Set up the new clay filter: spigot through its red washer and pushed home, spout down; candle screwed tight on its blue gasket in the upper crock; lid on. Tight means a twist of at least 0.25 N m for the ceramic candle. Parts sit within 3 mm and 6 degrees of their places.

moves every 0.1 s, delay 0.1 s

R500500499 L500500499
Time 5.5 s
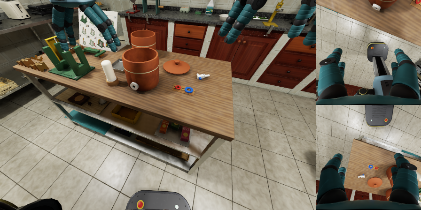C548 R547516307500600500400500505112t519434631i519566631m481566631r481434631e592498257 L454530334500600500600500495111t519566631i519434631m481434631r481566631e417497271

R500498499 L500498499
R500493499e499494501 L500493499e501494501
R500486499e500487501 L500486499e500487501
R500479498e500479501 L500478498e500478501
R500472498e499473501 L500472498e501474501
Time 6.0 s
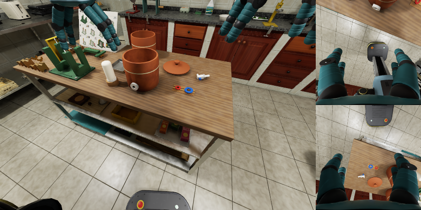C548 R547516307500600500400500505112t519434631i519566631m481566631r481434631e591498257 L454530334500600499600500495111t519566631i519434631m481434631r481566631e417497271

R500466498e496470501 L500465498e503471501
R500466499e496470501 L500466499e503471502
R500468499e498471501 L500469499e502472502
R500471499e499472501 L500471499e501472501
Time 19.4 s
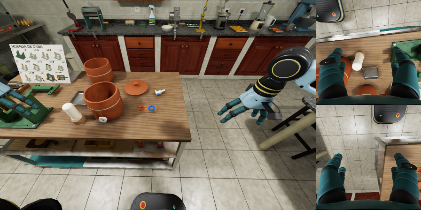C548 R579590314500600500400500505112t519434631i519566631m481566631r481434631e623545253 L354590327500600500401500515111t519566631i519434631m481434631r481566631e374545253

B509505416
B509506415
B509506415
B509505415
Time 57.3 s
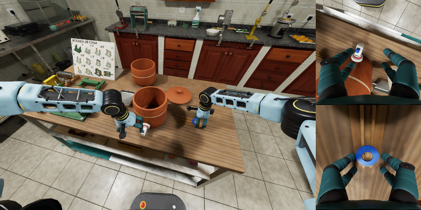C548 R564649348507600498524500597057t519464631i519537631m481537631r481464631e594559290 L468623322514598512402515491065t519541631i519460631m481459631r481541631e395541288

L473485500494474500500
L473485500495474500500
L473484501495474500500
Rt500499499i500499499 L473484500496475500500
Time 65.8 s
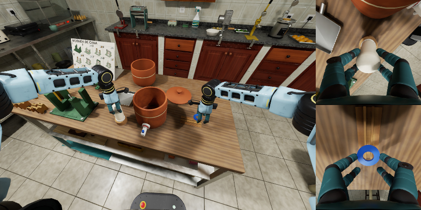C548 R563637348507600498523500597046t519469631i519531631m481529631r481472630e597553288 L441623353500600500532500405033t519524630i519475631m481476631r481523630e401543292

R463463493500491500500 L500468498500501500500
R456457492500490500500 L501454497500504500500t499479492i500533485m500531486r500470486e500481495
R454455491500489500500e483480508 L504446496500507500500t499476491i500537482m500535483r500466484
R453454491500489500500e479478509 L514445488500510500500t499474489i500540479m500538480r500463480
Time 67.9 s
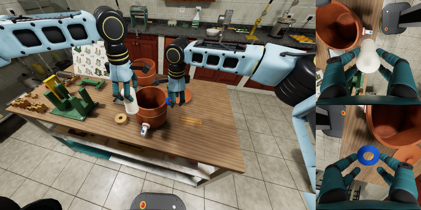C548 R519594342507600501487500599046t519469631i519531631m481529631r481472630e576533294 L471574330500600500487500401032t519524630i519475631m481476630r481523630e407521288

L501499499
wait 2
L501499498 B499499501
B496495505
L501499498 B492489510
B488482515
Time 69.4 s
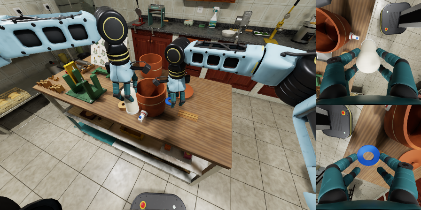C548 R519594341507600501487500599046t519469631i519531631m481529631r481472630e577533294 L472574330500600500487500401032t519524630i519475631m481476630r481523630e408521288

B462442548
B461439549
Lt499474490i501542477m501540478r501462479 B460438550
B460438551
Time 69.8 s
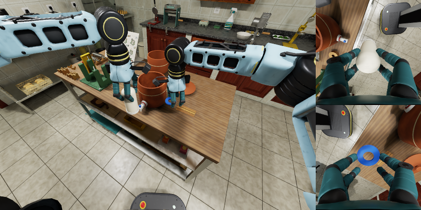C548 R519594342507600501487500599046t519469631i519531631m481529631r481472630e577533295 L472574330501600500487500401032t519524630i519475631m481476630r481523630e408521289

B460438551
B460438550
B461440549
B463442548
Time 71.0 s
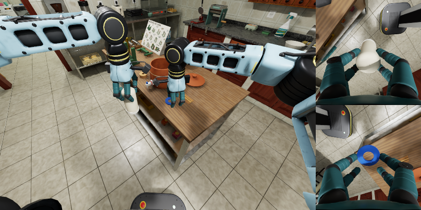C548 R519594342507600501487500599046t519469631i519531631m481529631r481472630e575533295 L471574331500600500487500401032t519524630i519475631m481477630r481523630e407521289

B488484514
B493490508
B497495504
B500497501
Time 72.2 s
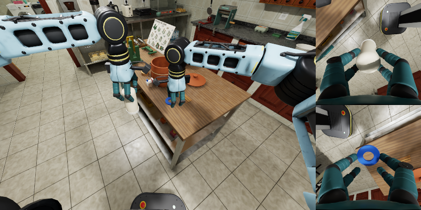C548 R519594342507600501487500599046t519469631i519531631m481529631r481472630e576533295 L472574330500600500487500401032t519524630i519475631m481477630r481523630e408521289

B504467512
B503464513
B503461514
Li501542477m501540477r501462479 B504458515
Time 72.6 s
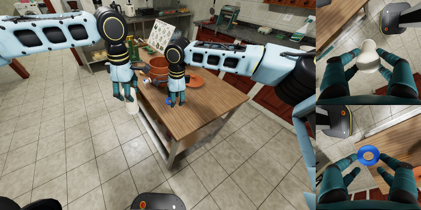C548 R519594342507600501487500599046t519469631i519531631m481529631r481472630e577533294 L472574330500600500487500401032t519524630i519475631m481477630r481523630e408521288

B505455516
B505452518
B505449519
Li501542477m501540478r501462479 B505446519
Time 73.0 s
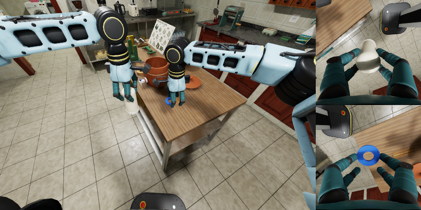C548 R519594342507600501487500599046t519469631i519531631m481529631r481472630e577533295 L472574330500600500487500401032t519524630i519475631m481477630r481523630e408521288

Li501542477m501540478r501462479 B506443520
Li501542477m501540477r501462479 B506441521
Li501542477m501540477r501462479 B506440522
Li501542477m501540477r501462479 B506438523
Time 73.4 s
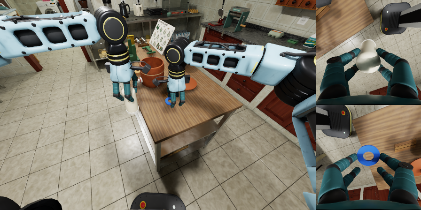C548 R519594342507600501487500599046t519469631i519531631m481529631r481472630e576533295 L472574330500600500487500401032t519524630i519475631m481477630r481523630e407521289

Li501542477m501540477r501462479 B507435524
Li501541477m501540477r501462479 B507433524
Li501541477m501540477r501462479 B507432524
Li501542476m501540477r501462479 B508430525
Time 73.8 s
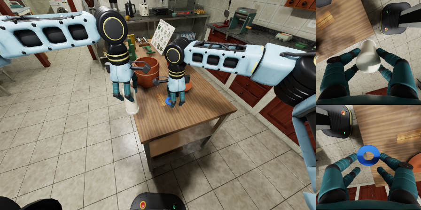C548 R519594342507600501487500599046t519469631i519531631m481529631r481472630e577533295 L472574330500600500487500401032t519524630i519475631m481477630r481523630e408521289

Li501542476m501540477r501462479 B508428526
Li501542476m501540477r501462479 B508427527
Li501541477m501540477r501462479 B508427527
Li501541477m501540477r501462479 B508426527
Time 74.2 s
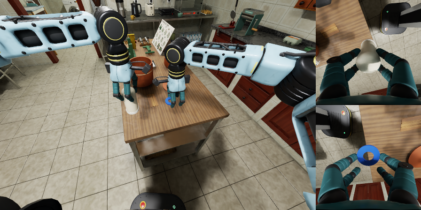C548 R519594342507600501487500599046t519469631i519531631m481529631r481472630e576533295 L472574330500600500487500401032t519524630i519475631m481477630r481523630e407521288

Li501542476m501540477r501462479 B508425527
Li501542476m501540477r501462479 B508425527
Li501542476m501540477r501462479 B508424527
Li501541477m501540477r501462479 B508424528
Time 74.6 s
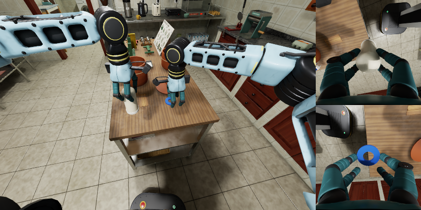C548 R519594342507600501487500599046t519469631i519531631m481529631r481472630e576533295 L472574330500600500487500401032t519524630i519475631m481477630r481523630e407521289

Li501541477m501540477r501462479 B508424528
Li501542476m501540477r501462479 B508424527
Li501542476m501540477r501462479 B508424527
Li501542476m501540477r501462479 B508425528
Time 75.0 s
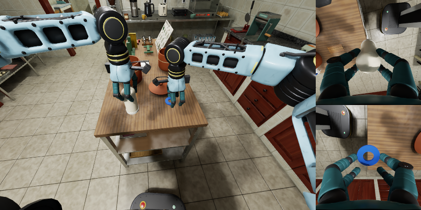C548 R519594342507600501487500599046t519469631i519531631m481529631r481472630e576533295 L472574330500600500487500401032t519524630i519475631m481477630r481523630e407521289

Li501541477m501540477r501462479 B508426527
Li501541477m501540477r502462479 B508426527
Li501542476m501540477r502462479 B508427526
Li501542476m501540477r502462479 B508428526
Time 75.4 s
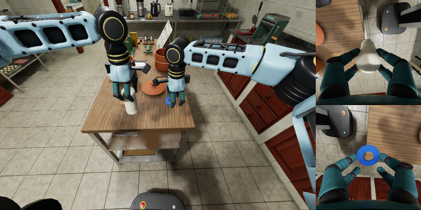C548 R519594342507600501487500599046t519469631i519531631m481529631r481472630e576533295 L472574330500600500487500401032t519524630i519475631m481477630r481523630e407521289

Li502542476m502540477r502462479 B508430525
Li502541477m502540477r502462479 B507431525
Li502541477m502540477r502462479 B507433524
Li502542476m502540477r502462479 B507435524
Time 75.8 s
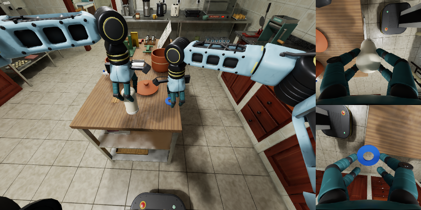C548 R519594342507600501487500599046t519469631i519531631m481529631r481472630e576533294 L472574330500600500487500401032t519524630i519475631m481477630r481523630e407521288

Li502542476m502540477r502462479 B507437523
Li502542476m502540477r502462479 B506439522
Li502541477m502540477r502462479 B506441521
Li502541476m502540477r502462479 B506443521
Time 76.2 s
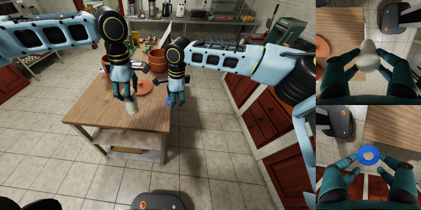C548 R519594342507600501487500599046t519469631i519531631m481529631r481472630e576533294 L472574330500600500487500401032t519524630i519475631m481477630r481523630e407521288

Li502542476m502540477r502462479 B505445520
Li502542476m502540477r502462479 B505448519
Li502541477m502540477r502462479 B505451518
Li502541477m502540477r502462479 B505454517
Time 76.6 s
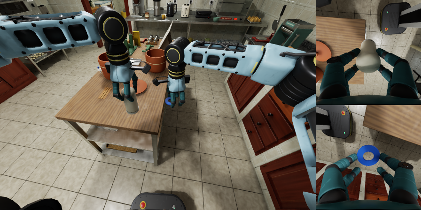C548 R519594342507600501487500599046t519469631i519531631m481529631r481472630e576533294 L471574330500600500487500401032t519524630i519476631m481477630r481523630e407521288

Li502541477m502540477r502462479 B504457515
Li502541477m502540477r502462479 B504460514
Li502541477m502540477r502462479 B503463513
Li502541477m502540477r502462479 B503467513
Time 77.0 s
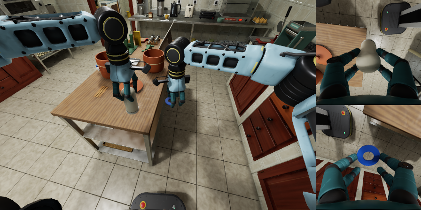C548 R519594342507600501487500599046t519469631i519531631m481529631r481472630e576533294 L471574330500600500487500401032t519524630i519475631m481477630r481523630e407521288

Li502541477m502540477r502462479 B503470511
Li502541477m502540477r502462479 B503473510
Li502541477m502540477r502462479 B502476509
Li502541477m502540477r502462479 B502480507
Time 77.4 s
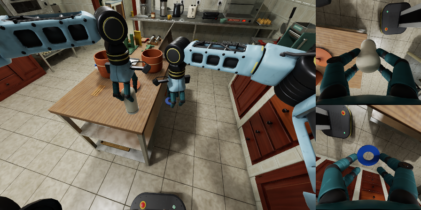C548 R519594342507600501487500599046t519469631i519531631m481529631r481472630e576533295 L472574330500600500487500401032t519524630i519475631m481477630r481523630e407521288

Lt499474491i502541477m502540477r502462479 B501483506
Li502541477m502540477r502462479 B501487505
Li502541477m502540477r502462479 B501490504
Lt499474490i502541476m502540477r502462479 B501494502
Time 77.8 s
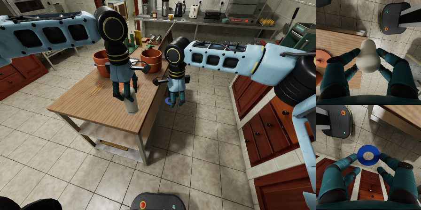C548 R519594342507600501487500599046t519469631i519531631m481529631r481472630e576533294 L471574330500600500487500401032t519524631i519476631m481477630r481523630e407521288

Li502541477m502540477r502462479
Li502541477m502540477r502462479
Li502541477m502540477r502462479
Li502541477m502540477r502462479
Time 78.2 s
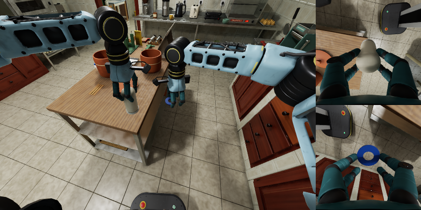C548 R519594342507600501487500599046t519469631i519531631m481529631r481472630e576533294 L472574330500600500487500401032t519524631i519476631m481477630r481523630e407521288

Li502541477m502540477r502462479
Li502541477m502540477r502462479
Li502541477m502540477r502462479
Li502541477m502540477r502462479
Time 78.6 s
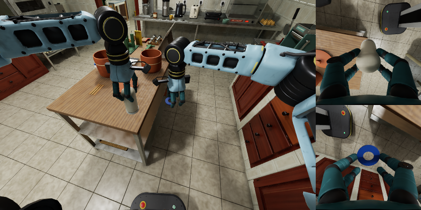C548 R519594342507600501487500599046t519469631i519531631m481529631r481472630e576533294 L472574330500600500487500401032t519524631i519476631m481477630r481523630e407521288

Li502541477m502540477r502462479
Li502541477m502540477r502462479
Li502541477m502540477r502462479
Li502541477m502540477r502462479
Li502541477m502540477r502462479
Li502541477m502540477r502462479
Li502541477m502540477r502462479 B501499501
Li502541477m502540477r502462479 B503497503
Li502541477m502540477r502462479 B505493505
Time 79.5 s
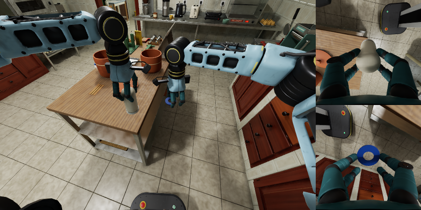C548 R519594342507600501487500599046t519469631i519531631m481529631r481472630e576533294 L472574330500600500487500401032t519524631i519476631m481477630r481523630e407521289

Li502541477m502540477r502462479 B508489508
Li502541477m502540477r502462479 B511485512
Li502541477m502540477r502462479 B515481515
Li502541477m502540477r502462479 B518478518
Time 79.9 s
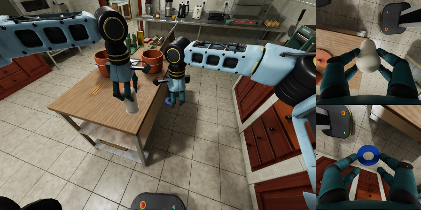C548 R519594342507600501487500599046t519469631i519531631m481529631r481472630e576533294 L472574331500600500487500401032t519524631i519476631m481477630r481523630e407521289

Li502541477m502540477r502462479 B520475520
Li502541477m502540477r502462479 B523471523
Li502541477m502540477r502462479 B526468526
Li502541477m502540477r502462479 B528465529
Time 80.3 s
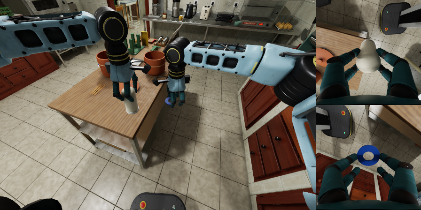C548 R519594342507600501487500599046t519469631i519531631m481529631r481472630e576533293 L472574331500600500487500401032t519524631i519476631m481477630r481523630e407521288

Li502541477m502540477r502462479 B531462531
Li502541477m502540477r502462479 B533459533
Li502541477m502540477r502462479 B536456535
Li502541477m502540477r502462479 B538454538
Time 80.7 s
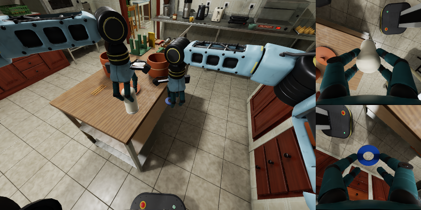C548 R519594342507600501487500599046t519469631i519531631m481529631r481472630e575533292 L472574331500600500487500401032t519524631i519476631m481477630r481523630e406521288

Li502541477m502540477r502462479 B540451540
Li502541477m502540477r502462479 B541449541
Li502541477m502540477r502462479 B543448542
Li502541477m502540477r502462479 B544447544
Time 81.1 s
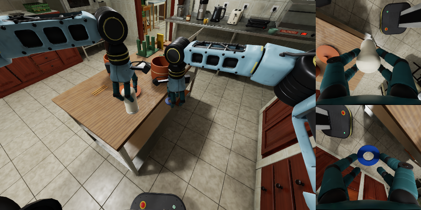C548 R519594342507600501487500599046t519469631i519531631m481529631r481472630e574533292 L472574331500600500487500401032t519524631i519476631m481477630r481523630e406521288

Li502541477m502540477r502462479 B546445545
Li502541477m502540477r502462479 B547443547
Li502541477m502540477r502462479 B548442547
Li502541477m502540477r502462479 B549442548
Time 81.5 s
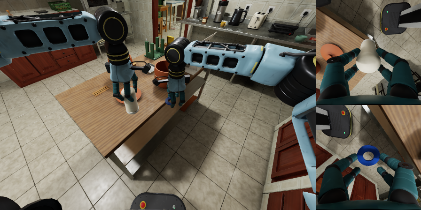C548 R519594342507600501487500599046t519469631i519531631m481529631r481472630e574533291 L472574331500600500487500401032t519524631i519476631m481477630r481523630e405521288

Li502541477m502540477r502462479 B549441548
Li502541477m502540477r502462479 B549441549
Li502541477m502540477r502462479 B549441549
Li502541477m502540477r502462479 B550441549
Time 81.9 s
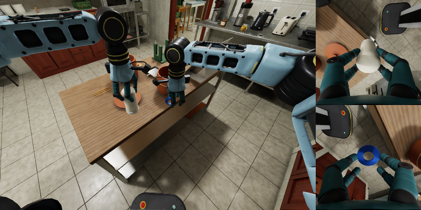C548 R519594342507600501487500599046t519469631i519531631m481529631r481472630e574533291 L472574330500600500487500401032t519524631i519476631m481477630r481523630e405521288

Li502541477m502540477r502462479 B549441548
Li502541477m502540477r502462479 B549441548
Li502541477m502540477r503462479 B548442547
Li502541477m502540477r503462479 B547444546
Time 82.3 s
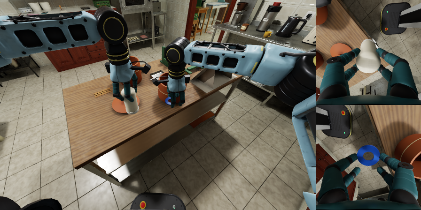C548 R519594342507600501487500599046t519469631i519531631m481529631r481472630e574533291 L472574330500600500487500401032t519524631i519476631m481477630r481523630e405521288

Li502541477m502540477r503462479 B545445545
Li502541477m502540477r503462479 B544446544
Li502541477m502540477r503462479 B543448543
Li503541477m502540477r503462479 B542450541
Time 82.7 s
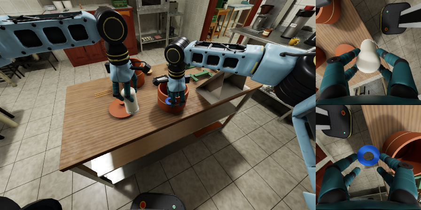C548 R519594342507600501487500599046t519469631i519531631m481529631r481472630e574533291 L472574330500600500487500401032t519524631i519476631m481477630r481523630e405521288

Li503541477m503540477r503462479 B540452539
Li503541477m503540477r503462479 B537454537
Li503541477m503540477r503462479 B535457535
Li503541477m503540477r503462479 B533459533
